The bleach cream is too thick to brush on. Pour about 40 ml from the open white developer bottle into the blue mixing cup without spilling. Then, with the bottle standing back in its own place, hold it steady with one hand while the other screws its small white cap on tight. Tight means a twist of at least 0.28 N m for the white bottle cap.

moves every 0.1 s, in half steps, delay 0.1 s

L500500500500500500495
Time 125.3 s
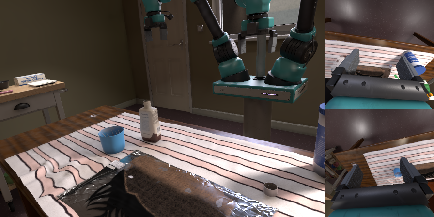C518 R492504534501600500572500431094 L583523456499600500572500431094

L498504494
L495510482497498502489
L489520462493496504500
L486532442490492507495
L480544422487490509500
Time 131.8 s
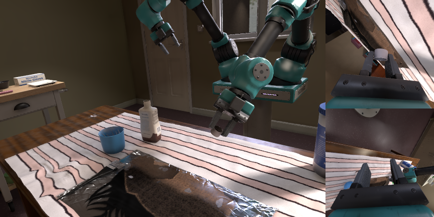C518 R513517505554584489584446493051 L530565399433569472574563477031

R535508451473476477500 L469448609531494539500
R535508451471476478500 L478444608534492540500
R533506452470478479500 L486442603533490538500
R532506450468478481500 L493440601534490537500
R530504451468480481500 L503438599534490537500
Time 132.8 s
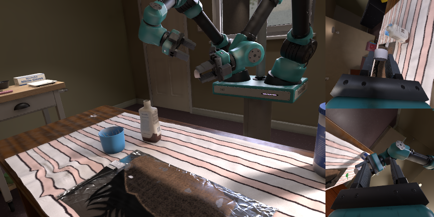C518 R530518479585546477550437559051 L531533452404522483514591539031

R521496460466488484500 L549444571531486532500
R517498467472492487500 L546456556525490527500
R512498478480496492500 L535468539518492519500
R508498487487496494500 L523480523512494511500
R503500493493498497500 L509490511506498506500
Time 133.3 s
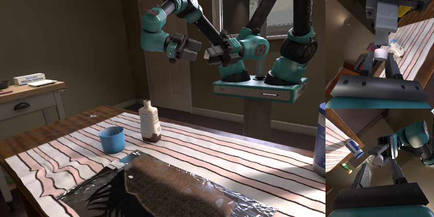C518 R534517471591531474539449577051 L542522466403505477490581558031

hold
R500500500
hold
R503500501500500500494
R509502499
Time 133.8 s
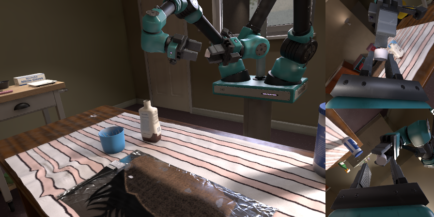C518 R534517471591531474539449577051 L542521466403504477489580559031

R518502498
R524504496
R528506496
R527508494
R521506496
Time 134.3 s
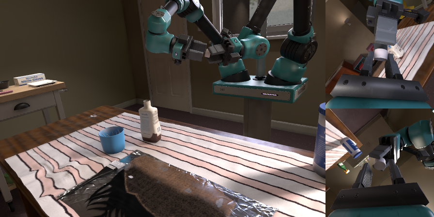C518 R540519470591531474539450577045 L542521466403504477490580559031

R514504496
R509504496
R506502498
hold
hold
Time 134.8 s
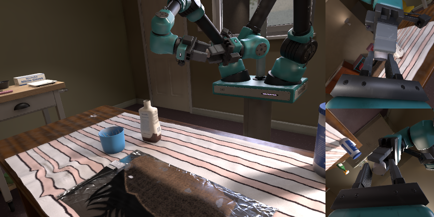C518 R543519469591531474539449577045 L542521466403504477490580559031

R500500500500500500481
hold
hold
hold
R500500500
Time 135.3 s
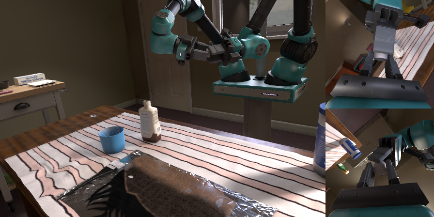C518 R543520469591531474539449577031 L542521466403504477490580558031

hold
R500500500500500500492
hold
hold
hold
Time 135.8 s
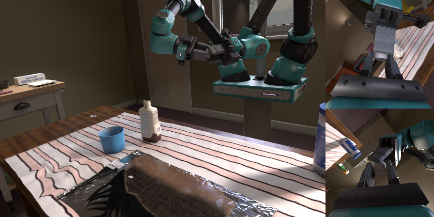C518 R543520469591531474539449577031 L542521466403504477490580558031

hold
hold
L500500500500500500519
hold
hold
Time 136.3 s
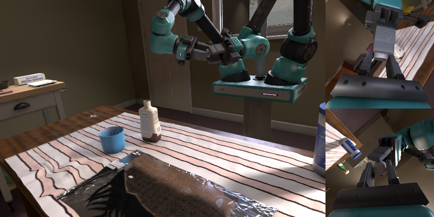C518 R543520469591531474539449577031 L542521466403504477489580558045

hold
hold
hold
hold
R502500499
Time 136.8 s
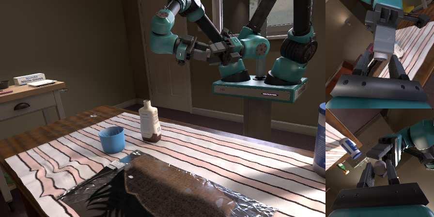C518 R543520469591531474539449577031 L542521466403504477490580559050

R498500501
R492498503 L502502499
R482496505499500503500 L502502499500500500506
R471498507498498504500 L501504494501498502500
R458504509495498511500 L491508489505494504516
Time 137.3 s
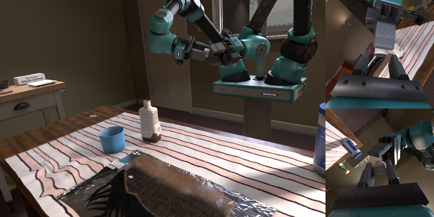C518 R540519470591532474540451578031 L542522465403504476489580559050

R445516510492496520500 L475512481509490506500
R434526513487492530500 L457514475513486508526
R428538511484490537500 L442520471517482511500
R422542513483488543500 L432524470520480513525
R418540514482486545500 L428528471522478514500
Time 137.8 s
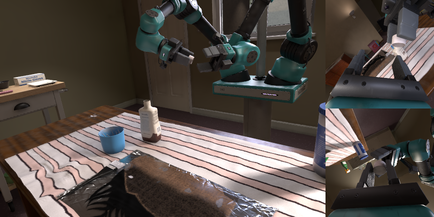C518 R522527473581553475544473586031 L530527459407500464474570566080

R415536513483484547500 L427534474523476516515
R413534514485482546500 L432538480523476516500
R410530516486480548500 L431542486525476517500
R410524516488478547500 L434544491524478518500
R410520516489476545500 L436548497525478519500
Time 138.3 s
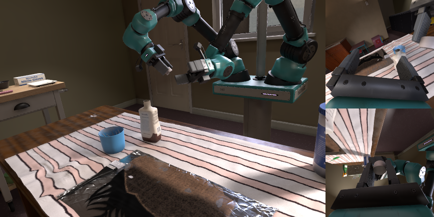C518 R498535477556580477533504594031 L511537454417496444449549571094

R408516518491476544500 L441554501525476519500
R407510519493474543500 L445556510523476521500
R403506521495472544500 L448560515523476521500
R406502521497472543500 L453562519522478519500
R406496521498472544500 L457564522522478519500
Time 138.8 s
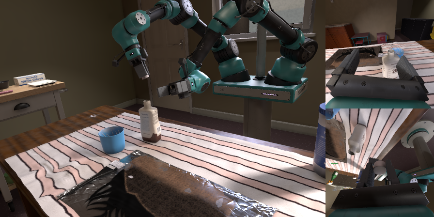C518 R475538482529594482507517598031 L497551456431496428429524567094

R408492520500470543500 L462560525521480517500
R409486522504470543500 L467554527518482517500
R415486520507472539500 L478544522513486513500
R424484519506474534500 L487530516510492508500
R442486514503480527500 L493514507505496504500
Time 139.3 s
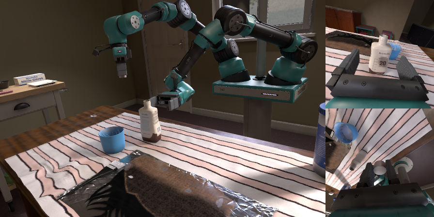C518 R451535488497599488475511596031 L489565462443499418418502557094

R461488509503486519500
R480494506502492511500 L500502500
R492498503
L500500500
hold
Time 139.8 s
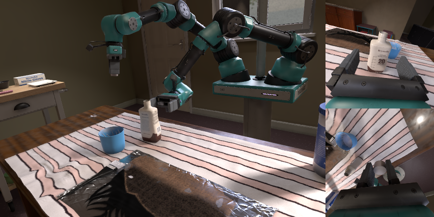C518 R444533490487598489465506594031 L488566462444499417417500556094

R502500499
hold
hold
hold
R502500499
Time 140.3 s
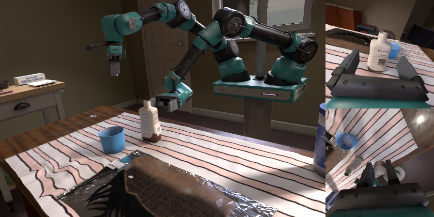C518 R444533489487598489465506594031 L488566462444499417417500556094

hold
hold
hold
L496506493
L487512484
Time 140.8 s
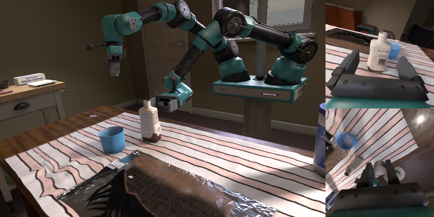C518 R444533489487598489465506594031 L488567462444499417417500556094

L478522471
L471528464
L467528457
L468520456
L472514458
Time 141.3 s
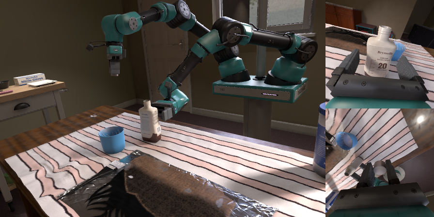C518 R444533489487598489465506594031 L481572453444499417417500556094

L474512464
L481506472
L490504481
L494502492
hold
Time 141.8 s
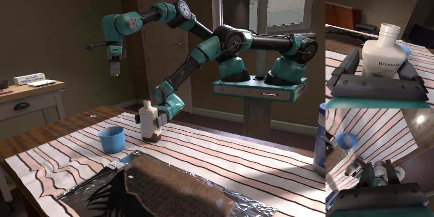C518 R444533489487598489465506594031 L476575445444499417417501556094

hold
L500498500501500502494
hold
hold
hold
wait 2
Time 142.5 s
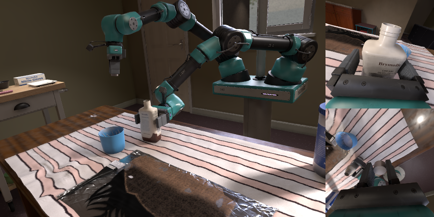C518 R444533489487598489465506594031 L476575445444499417417500556094

L500500500500500500494
hold
L500500500500500500494
hold
L500500500500500500494
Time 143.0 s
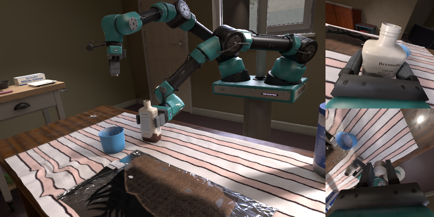C518 R444533489487598489465506594031 L476575445444499417417500556077

hold
L500502500500500500494
hold
hold
hold
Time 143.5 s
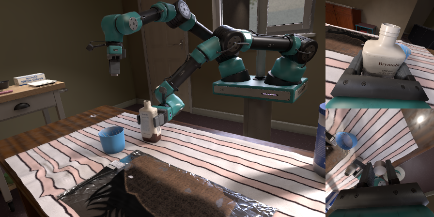C518 R444533489487598489465506594031 L476575445444499417417500556070

L500500500500500500494
hold
hold
hold
L500494500
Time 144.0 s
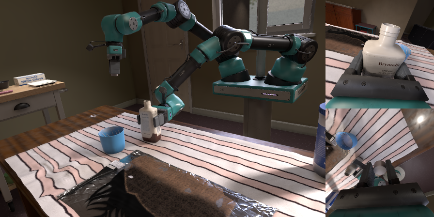C518 R444533489487598489465506594031 L476575445444499417417500556069

L499486498499500498500
L493478490498500497500
L488470479497502495500
L481470460493504490500
L474472443489504483500
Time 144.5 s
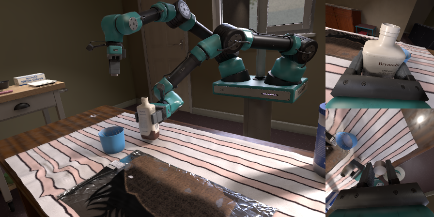C518 R444533489487598489465506594031 L474570442444500417417504556069

L467482428487504480500
L464486421484504479500
L466492427482504476500
L469494439481504474500
L473498460480504473500
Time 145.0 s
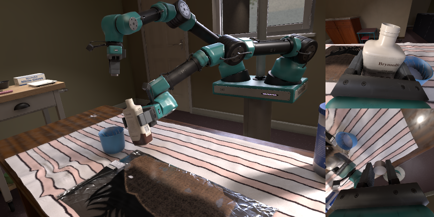C518 R444533489487598489465506594031 L465566423441500419422528557069

L481502479478502471500
L485504496478502471500
L489506505477500469500
L490506507477500469500
L491504508478500471500
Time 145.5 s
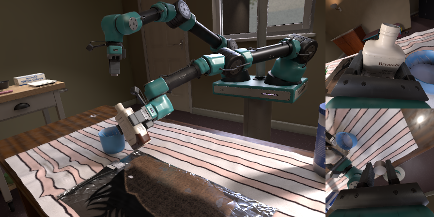C518 R444533489487598489465506594031 L461567420440500420435558549069

L493504507478500471500
L493502504477500472500
L497504502477502472500
L498506501480502473500
L500502500480500473500
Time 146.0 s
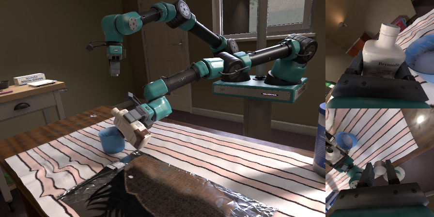C518 R444533489487598489465506594031 L459568421439499420456584533069

L502504499481500474500
L505502497483500478500
L504502495485500481500
L503502498490500485500
L502502499494500492500
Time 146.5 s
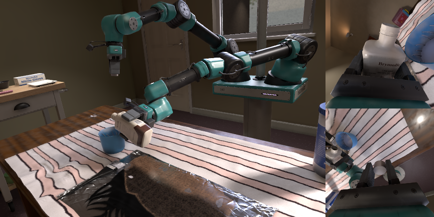C518 R444533489487598489465506594031 L460569420439500420474594520069

hold
L500502500499498498500
hold
hold
L500496500498502497500
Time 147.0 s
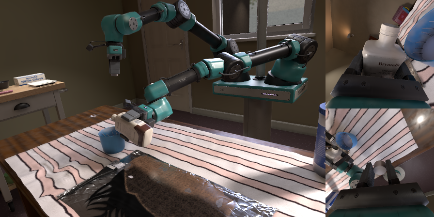C518 R444533489487598489465506594031 L460569420440500420475595518069

L500496500496502493500
L502494499492500491500
L502494499489500488500
L500492500488500486500
L498494501490500485500
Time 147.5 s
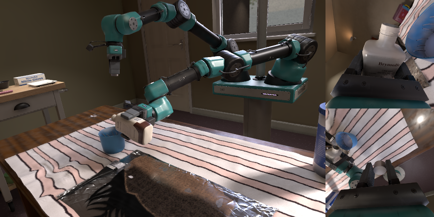C518 R444533489487598489465506594031 L460568420440499420484598511069

L497494502490500485500
L497492502489500488500
L497496502491500489500
L498496501494500492500
L500498500497500495500
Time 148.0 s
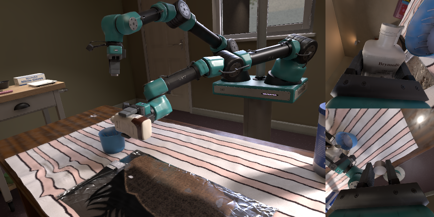C518 R444533489487598489465506594031 L460567421440500420495600504069

hold
hold
L500498500
hold
hold
